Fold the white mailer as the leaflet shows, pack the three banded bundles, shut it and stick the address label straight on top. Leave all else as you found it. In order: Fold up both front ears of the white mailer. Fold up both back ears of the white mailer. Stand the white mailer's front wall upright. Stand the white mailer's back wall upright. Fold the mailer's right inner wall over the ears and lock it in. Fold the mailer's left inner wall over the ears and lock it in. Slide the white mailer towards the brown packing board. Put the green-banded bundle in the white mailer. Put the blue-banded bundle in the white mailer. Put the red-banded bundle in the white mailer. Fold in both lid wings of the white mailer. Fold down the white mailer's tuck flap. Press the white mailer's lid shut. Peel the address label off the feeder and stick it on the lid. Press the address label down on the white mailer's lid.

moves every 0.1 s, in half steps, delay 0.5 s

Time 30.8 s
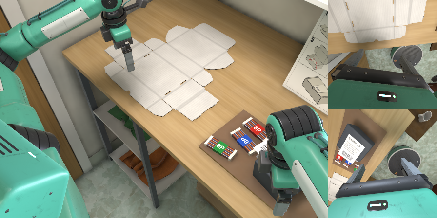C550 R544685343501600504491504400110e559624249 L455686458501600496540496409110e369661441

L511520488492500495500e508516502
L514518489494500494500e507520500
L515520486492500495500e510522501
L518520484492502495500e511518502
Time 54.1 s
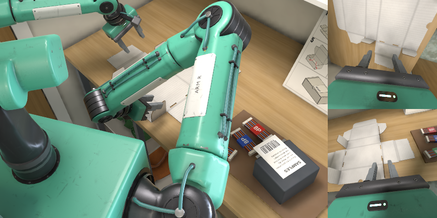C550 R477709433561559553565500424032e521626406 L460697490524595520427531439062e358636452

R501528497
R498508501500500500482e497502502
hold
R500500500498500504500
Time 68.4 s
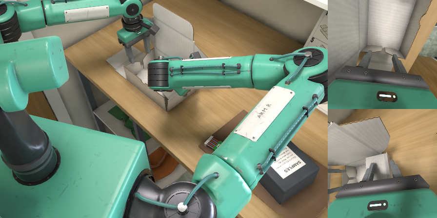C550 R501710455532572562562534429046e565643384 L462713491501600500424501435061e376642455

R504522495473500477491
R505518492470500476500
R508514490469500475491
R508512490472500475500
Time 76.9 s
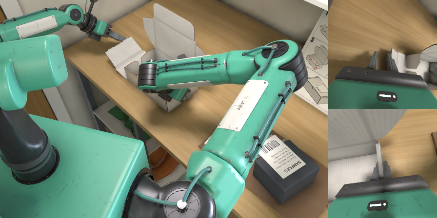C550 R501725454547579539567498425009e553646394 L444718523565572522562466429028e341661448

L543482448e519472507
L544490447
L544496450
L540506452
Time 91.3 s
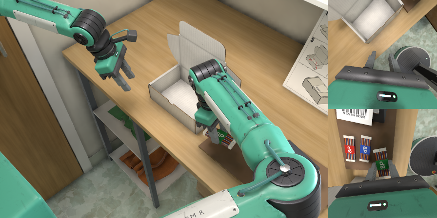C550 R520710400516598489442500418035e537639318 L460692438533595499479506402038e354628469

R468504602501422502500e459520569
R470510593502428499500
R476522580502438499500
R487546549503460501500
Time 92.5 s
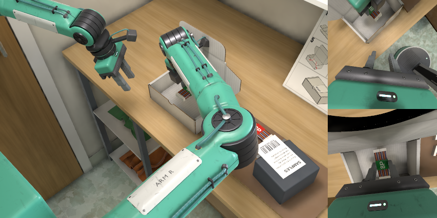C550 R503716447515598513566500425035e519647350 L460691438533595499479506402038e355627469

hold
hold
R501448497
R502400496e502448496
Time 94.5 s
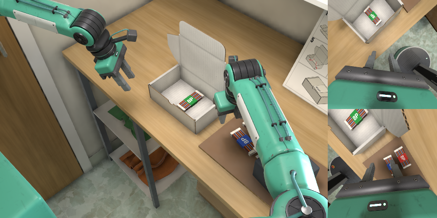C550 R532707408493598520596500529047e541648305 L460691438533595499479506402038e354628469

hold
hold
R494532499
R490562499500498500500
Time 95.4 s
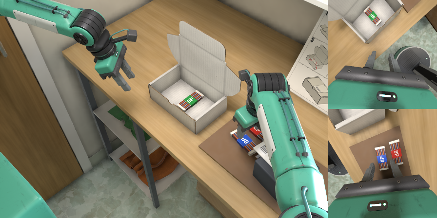C550 R540715402490598517587500549047e542652299 L460691438533595499479506402038e354628469

R499498498500500500479
hold
hold
hold
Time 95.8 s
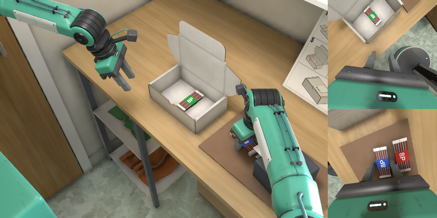C550 R540726402490598517586500550047e542657300 L460691438533595499479506402038e354628469

hold
hold
R497450499e501476502 Le501502502
R491404504502506499500e503458501
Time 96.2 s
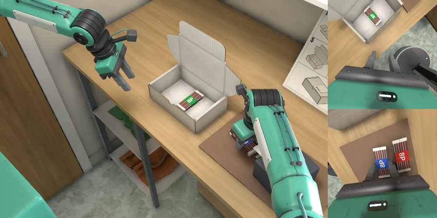C550 R540726402490598517586500550035e542658300 L460691438533595499479506402038e354628469

R462404522503526501500e497456514 Le503500501
R434434541502546503500e493466533
R422450560501558502500e487470564
R423460572497566499500e478468584
R423470576497568499500e470470596
R423478579498568501500e461478604
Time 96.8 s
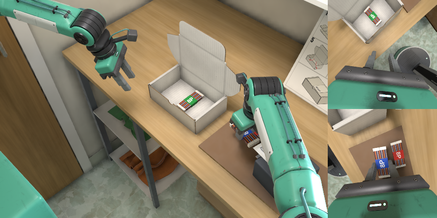C550 R538713403491598518589499546035e542652300 L460691438533595499479506402038e354628469

R429484585501564502500e453482607
R435494590503558501500
R438498595502556499500
R440500594500554500500
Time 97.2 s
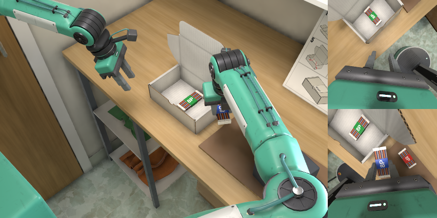C550 R522703417500598520600500502035e539644312 L460692438533595499479506402038e355627469

R444504589502550499500e420504600
R451514575502544499500e423510586
R468538547503528501500e447526558
R485568521503514501500e474544529
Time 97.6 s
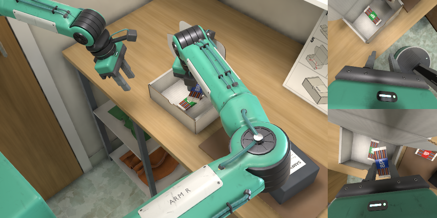C550 R506701437508598517590500456035e529640334 L460691438533595499479506402038e354627469

R501584504e490552514
R501588497e492550513
R501572497
R499550498500500500510
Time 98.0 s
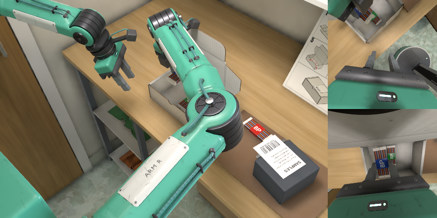C550 R494704455514598513569499428035e512641356 L459691438533594499479506402038e354627469

R501524497500500500509
hold
hold
hold
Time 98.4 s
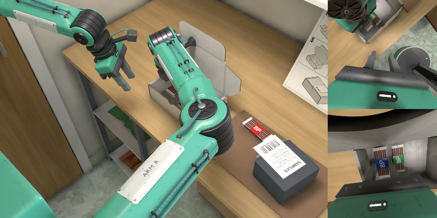C550 R494722457515598513566500425035e509650360 L460692438533595499479506402038e355628469

hold
hold
hold
hold
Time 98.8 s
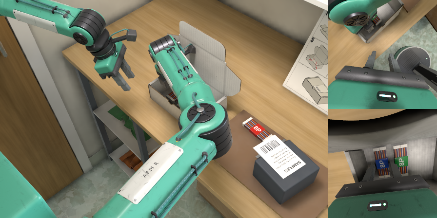C550 R494727457515598513566500425044e508654361 L459691438533595499479506402038e354628469

hold
R499498496
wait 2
R501498497
hold
R501490497
R501450497
R501408497
R502396492e505444492
R508404483500494500505
R526438459500482500500
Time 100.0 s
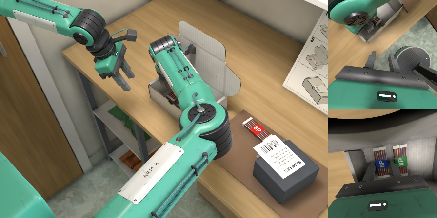C550 R494727457515598513566500425044e508654361 L459691438533595499479506402038e354628469

R546472434500474500506
R558492417500468500500e569492419
R561500410500464500504
R561502407498462501500
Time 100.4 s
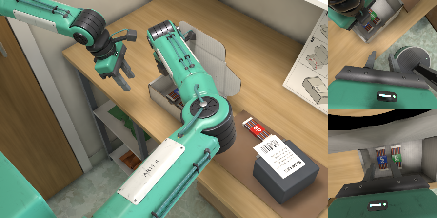C550 R494711457515598513566500425044e510646359 L459691438533595499479506402038e354627469

R560502409498462501504
R561502410498460501500e548506405
R565504412500454500500
R569504419500442500500
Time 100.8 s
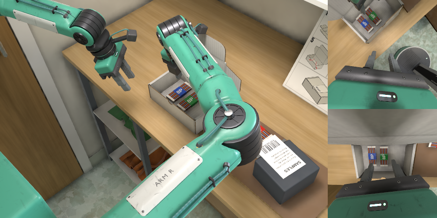C550 R503703444512598516579500438053e522640346 L460692438533595499479506402038e355627469

R576506426499432498500
R582516454499428498500
R590528480500426500500e506530487
R592534502499426498500e497530521
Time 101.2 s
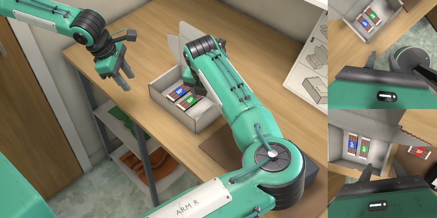C550 R517704425507598519594500465061e535641324 L459692438533595499479506402038e354628469

R590530510499430498500e491530542
R551518509499458498500e491516537
R517502504e496506519
Re497502507
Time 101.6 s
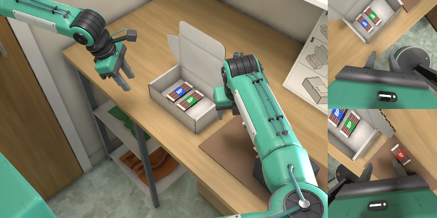C550 R533706410497598520599500513061e541647306 L460691438533595499479506402038e354628469

hold
R499506498
R498532501500498500500
R496558501
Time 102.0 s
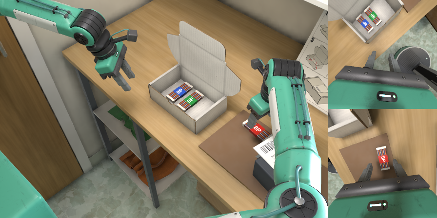C550 R551712411488598516583501556061e540652311 L460692438533595499479506402038e354627469

R496564501500498500500
R497550499
R499526498
hold
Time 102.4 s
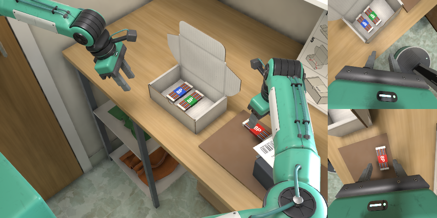C550 R551712411489598516582500557061e540652311 L460691438533595499479506402038e354627469

hold
R497496499500500500465
hold
hold
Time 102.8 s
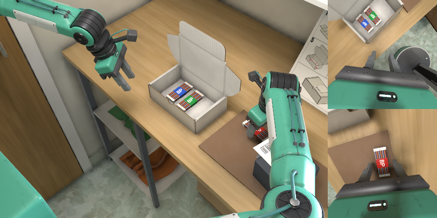C550 R551725412488598515582501558061e539658312 L460691438533595499479506402038e354627469

hold
hold
hold
hold
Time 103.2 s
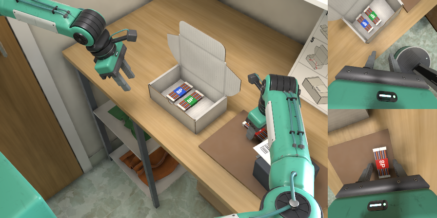C550 R551726412488598515582500558055e539659312 L460691438533595499479506402038e354627469

hold
R497498499
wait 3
R496450498500502500500e501472502
R489408498500508500500e503450493
R458410491502528499500
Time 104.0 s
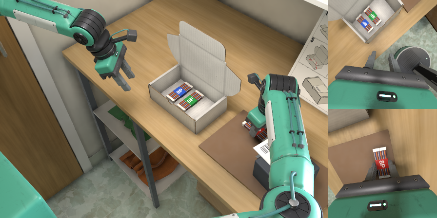C550 R550726412488598515582501558035e539659312 L460691438533595499479506402038e354627469

R426438486501552502500
R410454490501568502500
R407464503499576503500e497468509
R409478533498578501500e486468548
R418486561498580501500e474474581
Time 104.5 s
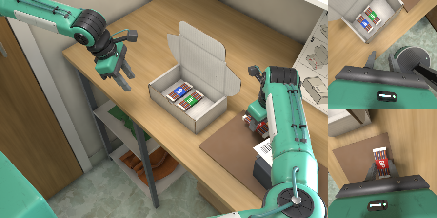C550 R550716412489598516583500556035e540653311 L460692438532595499479506402038e354628469

R435490576499580503500e465482597
R449488579501580502500
R459494572500574500500
R467506562500562500500
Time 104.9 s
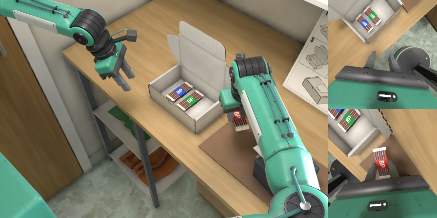C550 R532705411498598520599500511035e541645307 L460691438533595499479506402038e354627469

R480536542502542499500
R490564518502520499500e482532535
R498582504e494542516
R502582499503502501500e498546508
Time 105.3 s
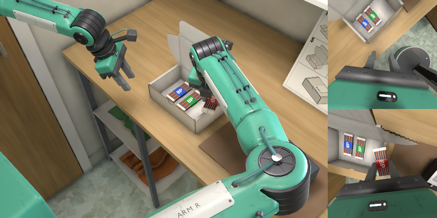C550 R517703426509598517587500452035e533640326 L460692438533595499479506402038e354627469

R498570497e497542509
R498550497500500500510e495530508
R501524497500500500509
R501504497
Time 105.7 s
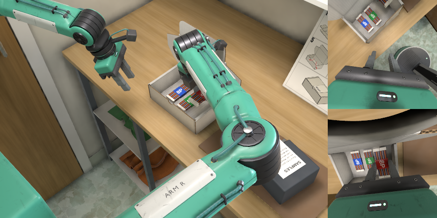C550 R512711436514598512567500425035e526643340 L459692438533595499479506402038e354628469

hold
hold
hold
hold
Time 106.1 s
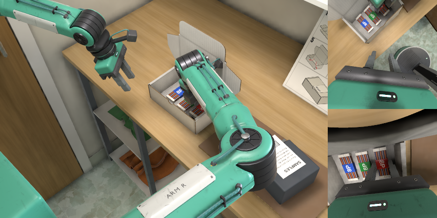C550 R512726437514598513566500425044e526651341 L459692438533595499479506402038e354628469

R499446498 L513502546499496503500
R501394497 L527508597500490507500
R505386492501494502500e506444484 L531510613498488508500
R508402483502486503500 L531508613498488508500
R523432461505470508500 L531508613498488508500e540510500
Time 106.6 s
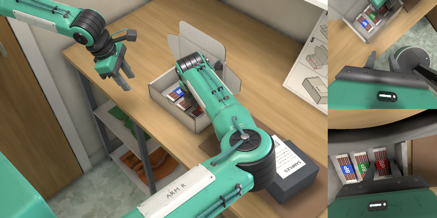C550 R512727437514598513566500425044e526652341 L459691438533595499479506402038e354627469

R534462442507452514497 L533508610500492507500e547510498
R542478432508444516500 L536504591499504503500e545520499
R542482432511444517500 L534500574498518501500e547522498
R540484441511444514500 L530494554498536497500e547524498
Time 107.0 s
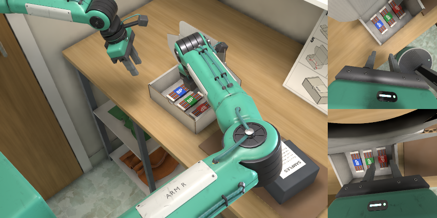C550 R513708436513598514568501427044e527643338 L465693458528596500486504401038e357630470

R539486450514442510500 L531490537496550493500e546528497
R540490469519444504500 L531490530496556491500e554530496
R542492487524448501500 L532490527496560491500e563526490
R543494503529448498500 L532490527496560491500
